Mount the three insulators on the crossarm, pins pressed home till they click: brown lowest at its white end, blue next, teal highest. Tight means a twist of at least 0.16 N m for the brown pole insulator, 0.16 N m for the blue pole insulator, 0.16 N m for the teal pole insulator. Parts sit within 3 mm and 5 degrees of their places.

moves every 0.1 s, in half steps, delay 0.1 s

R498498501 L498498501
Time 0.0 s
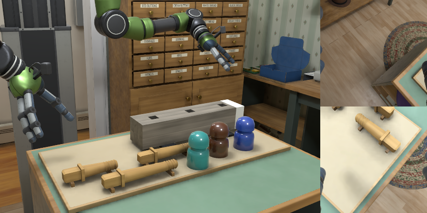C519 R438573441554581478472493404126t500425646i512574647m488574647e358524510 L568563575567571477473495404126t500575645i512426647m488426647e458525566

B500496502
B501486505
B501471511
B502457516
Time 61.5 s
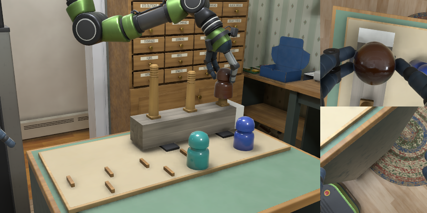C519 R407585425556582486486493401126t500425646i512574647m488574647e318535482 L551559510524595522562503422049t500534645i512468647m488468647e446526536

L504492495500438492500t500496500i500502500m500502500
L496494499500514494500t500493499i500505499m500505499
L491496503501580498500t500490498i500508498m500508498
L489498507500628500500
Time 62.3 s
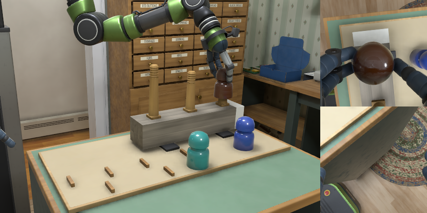C519 R407585425556581486486493401126t500425646i512574647m488574647e318535483 L551558510532594508519502402045t500532645i512470646m488470646e446527539

L498496508496668501500t500491498i500507499m500507499
L498496506496630501500t500496499i500503499m500503499
L497496503496574501500t500501500i500500499m500500499
L496496499498494501500t500502500i500498500m500498500
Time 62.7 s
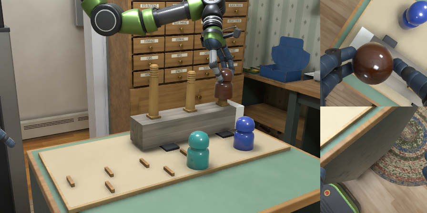C519 R407585425556582486486493401126t500425646i512574647m488574647e318535482 L551559510528594481443501418045t500532645i512469647m488469646e459520543

L495496496500422500500t500503500i500497500m500497500
L493496494502370501500t500504500i500496500m500496500
L494494492500346500500i500496500m500496500
L496494493498336499500
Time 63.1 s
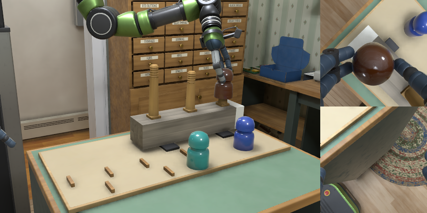C519 R407585425556582486486493401126t500425646i512574647m488574647e318535483 L551559510532594493475502403052t500535645i512466646m488466646e455522542

L500496492497332497500t500498500i500502500m500502500
L504496493497332495500t500496500i500505500m500505500
L507496492500336494500
L506492493500374492500t500501500i500505500m500505500
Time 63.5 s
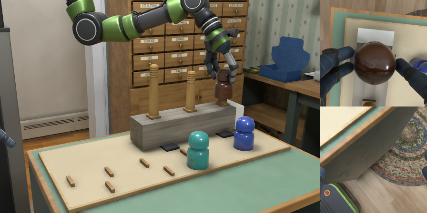C519 R407585425556582486486493401126t500425646i512574647m488574647e318535482 L551559510525595521559502419050t500535645i512467646m488467646e446526537

L504492495500426492500t500498500i500501500m500501500
L498494499500500494500t500494499i500503499m500503499
L493496502501570498500t500489499i500506499m500506499
L490498505502620501500t500491498
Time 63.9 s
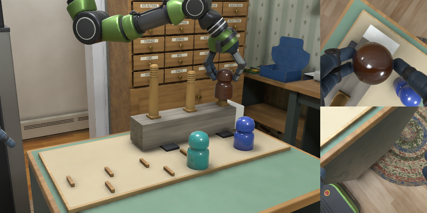C519 R407585425556582486486493401126t500425646i512574647m488574647e318535483 L552559509518594528583500445046t500532645i512469646m488469646e448525532

L492498506500650500500t500489498i500509499m500509499
L492498506498664499500
L494498507496670499500
L496498507496672499500
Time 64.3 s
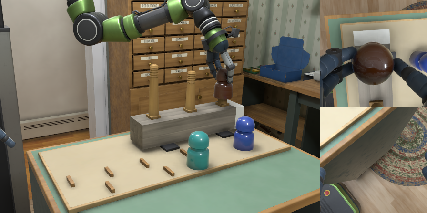C519 R407585425556581486486493401126t500425646i512574647m488574647e318535483 L551559510532594510524502403044t500532645i512470647m488470647e446527538

L498498508496672499500t500490498
L498496506496638501500t500495499i500504499m500504499
Lt500501500i500499500m500499500
Lt500502500i500498500m500498500
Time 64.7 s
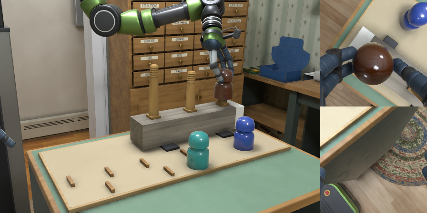C519 R407585425556581486486493401126t500425646i512574647m488574647e318535482 L551559510529594482444501417045t500532645i512470647m488469647e458520543

Lt500503500i500497500m500497500
Lt500504500i500496500m500496500
Lt500504500i500495500m500495500
hold
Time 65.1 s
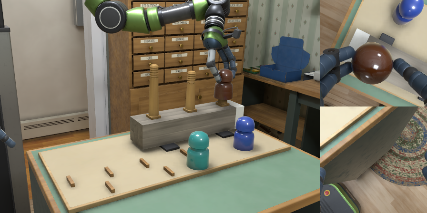C519 R407585425556582486486493401126t500425646i512574647m488574647e318535483 L551559510526594478436500423052t500535645i512466647m488466647e462517543

Lt500502501m500498500
hold
L496498501500468500500
L497498497501420498500
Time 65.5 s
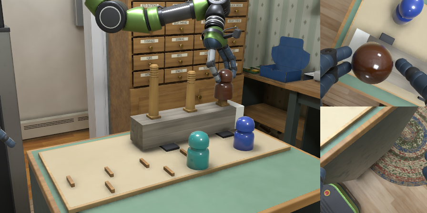C519 R407585425556582486486493401126t500425646i512574647m488574647e318535483 L551559510526594478436500423058t500538646i512464647m488463647e462517543

L495498494501374498500
L494496492501348498500
L496494493499336498500
L498494491497332497500t500499500i500501500m500501500
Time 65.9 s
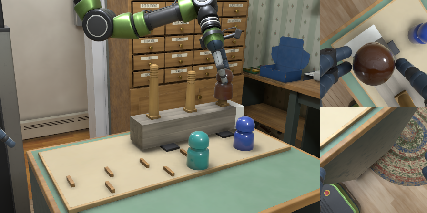C519 R407585425556582486486493401126t500425646i512574647m488574647e318535483 L551559510533595499492502400058t500538646i512463647m488463647e453524541

L502496492497332495500t500495500i500505500m500505500
L505496491498336493500
L506494493500364492500t500495500i500505500m500505500
L504492493500414492500t500499500i500501500m500501500
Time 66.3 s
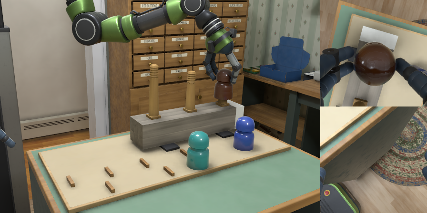C519 R407585425556582486486493401126t500425646i512574647m488574647e318535482 L551559510521595525571502430051t500535646i512467647m488467647e446526535

L501494498500484494500t500496499i500502499m500502499
L494496500501556498500t500492498i500506499m500506499
L490498505500612500500t500488497i500509498m500510498
L491496508500644500500
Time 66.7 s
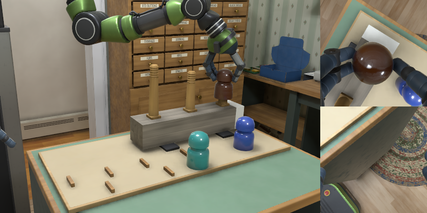C519 R407585425556582486486493401126t500425646i512574647m488574647e318535483 L552559510521594527578501437046t500531645i512469646m488468646e447525533

L493496508499660498500t500489498i500508499
L494496507497666497500
L496496507496670499500
L498496508496670499500m500508499
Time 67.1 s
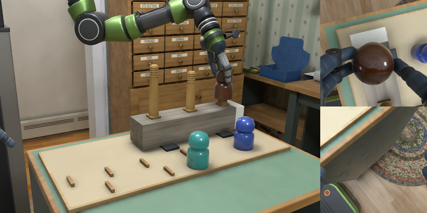C519 R407585425556581486486493401126t500425646i512574647m488574647e318535483 L551559510534594504508502400044t500531645i512470647m488469646e447526539

L498496506496648501500t500494499i500504499m500504499
Lt500499500i500501500m500501500
L496496501498526501500t500502500i500499500m500499500
L495496496499448502500t500503500i500497500m500498500
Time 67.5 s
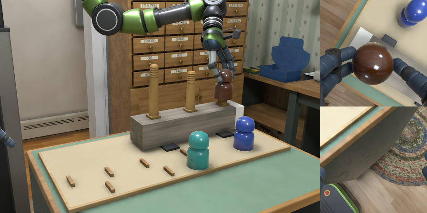C519 R407585425556582486486493401126t500425646i512574647m488574647e318535482 L551559510528594480441501419046t500532645i512469647m488469646e460519543

L495496494500390500500t500504500i500496500m500496500
L494496492500356500500t500505500i500494500m500495500
L496494493498340499500m500496500
L498494491499334498500i500497500
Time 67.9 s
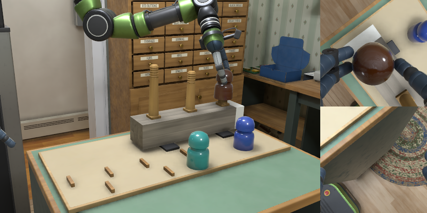C519 R407585425556581486486493401126t500425646i512574647m488574647e318535483 L551560510533594498489502401055t500536645i512465647m488465646e453524542

L502496492497334495500t500495500i500505500m500505500
L504496493500336494500t500495500i500505500m500505500
L506494493498358493500i500505500
L506492493500404494500t500500501i500501500m500501500
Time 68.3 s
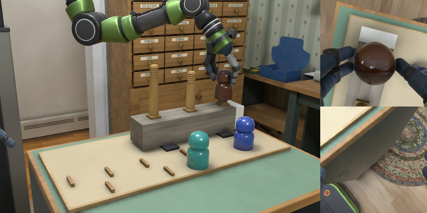C519 R407585425556582486486493401126t500425646i512574647m488574647e318535482 L551560510522595524569502427050t500534645i512467647m488467646e446526536

L501494496500468494500t500497500i500502500m500502500
L496494501501544496500t500492499i500506499m500506499
L490498505501602498500t500488497i500509498m500510498
L491498508500640500500
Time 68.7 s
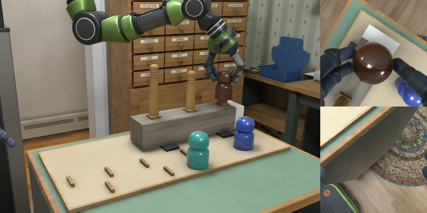C519 R407585425556582486486493401126t500425646i512574647m488574647e318535483 L552559510520594527579501439046t500532645i512469647m488468646e447525532

L492498506498658499500t500489497i500509498m500509498
L494496507498666499500m500508499
L496496507496670499500t500489498i500508499
L498496508496670499500
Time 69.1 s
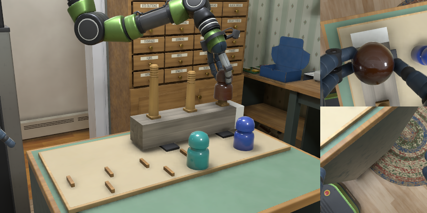C519 R407585425556582486486493401126t500425646i512574647m488574647e318535483 L551560510533594506512502401044t500531645i512470646m488469646e447526539

L498496506494656498500t500493499i500505499m500506499
L497494503496608501500t500498500i500501500m500501500
L496494501496544501500t500501500i500499500m500499500
L495496496498464501500t500502500i500498500m500497500
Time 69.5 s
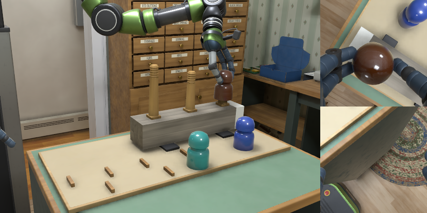C519 R407585425556582486486493401126t500425646i512574647m488574647e318535482 L551560510528594481442501419046t500532645i512470647m488469647e459519543

L495496494500400500500t500504500i500497500m500497500
L494496492500360500500t500504500i500496500m500496500
L496494493498342499500
L498494493499334498500i500496500
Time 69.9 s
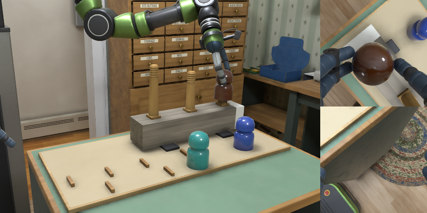C519 R407585425556581486486493401126t500425646i512574647m488574647e318535483 L551560510533594496484502401053t500536645i512466647m488465647e453523542

L502496492497334495500t500495500i500505500m500505500
L504496493499336496500t500495500i500505500m500505500
L507494492498350493500m500505500
L506492493500394492500t500499500i500501500m500501500
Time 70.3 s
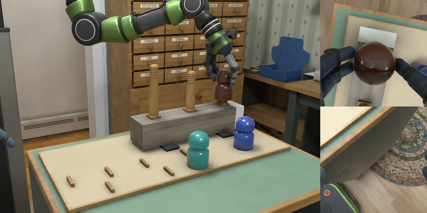C519 R407585425556582486486493401126t500425646i512574647m488574647e318535482 L551560510523595523565503424048t500534645i512469647m488468647e446527536

L501492496500452494500t500496499i500502499m500502499
L496494501501530496500t500492499i500505499m500506499
L491496503501592498500t500490498i500508498m500509498
L490498505500634500500
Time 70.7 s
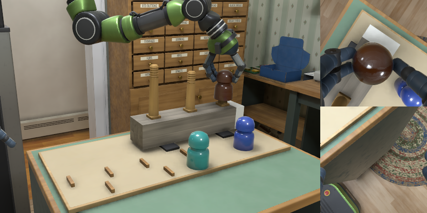C519 R407585425556582486486493401126t500425646i512574647m488574647e318535483 L552560510519594528581501441045t500531645i512469646m488468647e448525532

L492498506498656499500t500489498i500509498m500509498
L494498507498664499500
L496498507496668499500
L496498507496670499500
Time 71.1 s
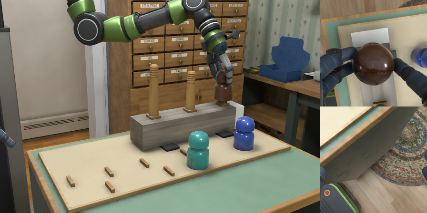C519 R407585425556581486486493401126t500425646i512574647m488574647e318535483 L551560510533594507516502401044t500531645i512471646m488469646e446527539

L498496508496662499500t500492498i500506499m500506499
L496496505496620501500t500497500i500502500m500502500
L497496503496568501500t500501500i500499500m500499500
L496496501498528501500t500502500i500498500m500498500
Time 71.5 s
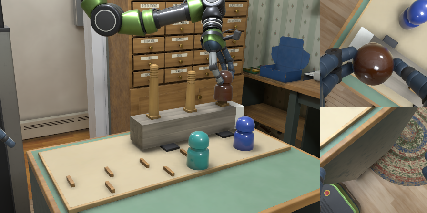C519 R407585425556582486486493401126t500425646i512574647m488574647e318535482 L551560510529594481443501418045t500532645i512470647m488469647e459520543

Lt500503500i500497500m500497500
Lt500504500i500496500m500496500
L496496501t500504500i500495500m500496500
hold
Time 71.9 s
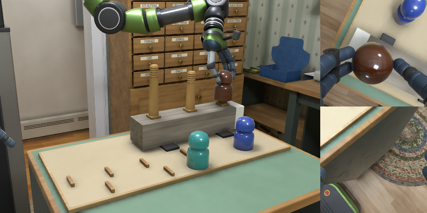C519 R407585425556581486486493401126t500425646i512574647m488574647e318535483 L551560510527594478437500422052t500535645i512467647m488465646e461518543

Lt500502500
L498498501500492500500
L496498499500450500500i500499500
L497498497500402500500
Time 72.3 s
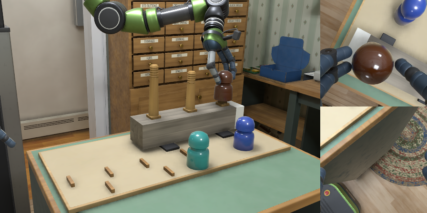C519 R407585425556582486486493401126t500425646i512574647m488574647e318535483 L551560510527594479439500421057t500537645i512464646m488463646e461518543

L495498494500364500500
L496494493500344500500
L497494491499336498500
L500494492499334496500t500496500i500504500m500504500
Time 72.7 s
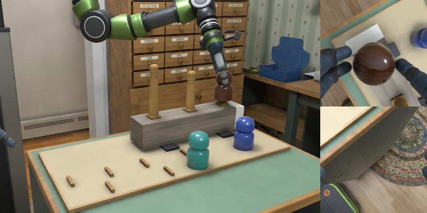C519 R407585425556581486486493401126t500425646i512574647m488574647e318535483 L551560510532595502502502400057t500538645i512463646m488463646e451525541

L503494490500334494500t500495500i500505500m500505500
L507494492500342494500
L506492493498384491500t500500501i500505500m500505500
L503494497500440494500t500499500i500501500m500501500
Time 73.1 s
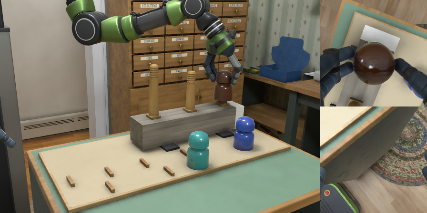C519 R407585425556582486486493401126t500425646i512574647m488574647e318535482 L551560510519594527577503436050t500534645i512468647m488467647e447526534

L498494499499516496500t500495499i500504499m500504499
L493496502501580498500t500490498i500506499m500507499
L490498505501622498500t500489498i500508499m500509499
L492498506499644498500t500489498i500508499m500509499
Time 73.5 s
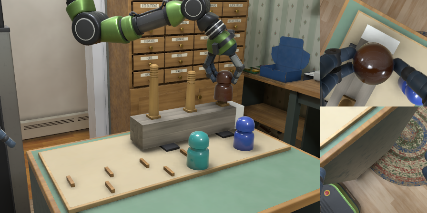C519 R407585425556582486486493401126t500425646i512574647m488574647e318535483 L552560510522594526573501432045t500532645i512470646m488469646e447526533

L494496507499654498500i500508499
L496498505498658499500
L496496505496660499500t500489498
L496496505496654501500t500491499i500506499m500506499
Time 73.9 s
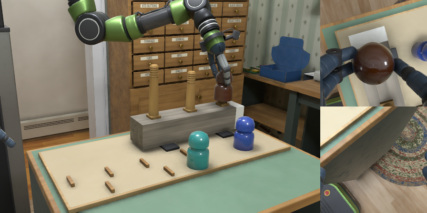C519 R407585425556581486486493401126t500425646i512574647m488574647e318535483 L551560510534594503504502400044t500531645i512470647m488470647e447526540

L496496505496614501500t500497500i500502500m500503500
L497496503496562501500t500501500i500499500m500499500
L496496499498486501500t500502500i500498500m500498500
L495496494500422500500t500503500i500497500m500497500
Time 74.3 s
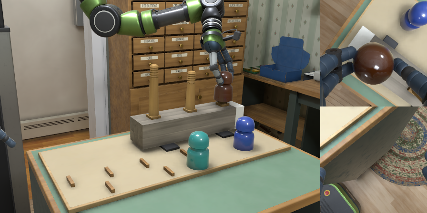C519 R407585425556582486486493401126t500425646i512574647m488574647e318535482 L551560510530594483450500414047t500533645i512469647m488469647e458520543

L496496493500378500500t500504500i500496500m500496500
L496496493500356500500t500505500i500494500m500495500
L498496493499348498500t500503500i500496500
L502496494499344498500t500496501i500504500m500504500
